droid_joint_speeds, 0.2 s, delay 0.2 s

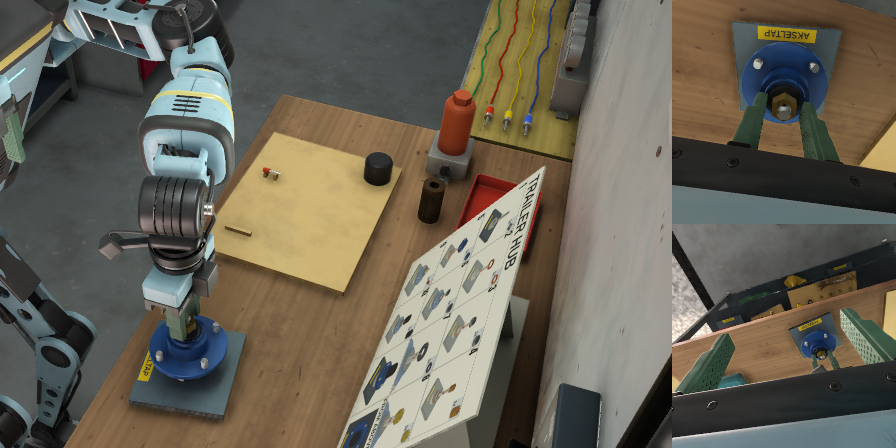R joints 150 43 -79 127 -47 100 -88, 285 -156 331, 0 0 -100, 0 100 0, 110. L joints 126 -7 -102 67 105 -82 76, 505 -96 120, 1 0 -100, -7 100 0, 34. Torso joints 423. Base. Camera 889 -693 992, -21 68 -70, 93 36 7

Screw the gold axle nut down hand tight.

[0.00, 0.00, 0.00, 0.00, 0.00, 0.00, 0.00, 0.00, -0.01, 0.00, 0.01, 0.00, -0.01, -0.01, -0.08, 0.85, 0.000, 0.000, 0.000, 0.00]
